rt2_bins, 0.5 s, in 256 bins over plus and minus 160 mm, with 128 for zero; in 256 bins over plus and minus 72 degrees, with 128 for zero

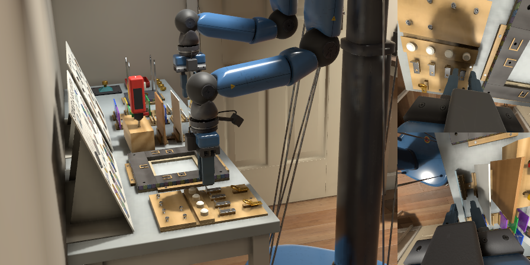R 386 -160 145, 0 0 -100, 99 13 0, 30. L 398 300 51, 0 0 -100, 13 -99 0, 26. Base. Camera 525 1508 585, -9 -94 -33, -99 11 -5

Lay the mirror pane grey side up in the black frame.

0 128 128 127 127 127 128 254 128 128 128 128 128 128 185 128 128 128
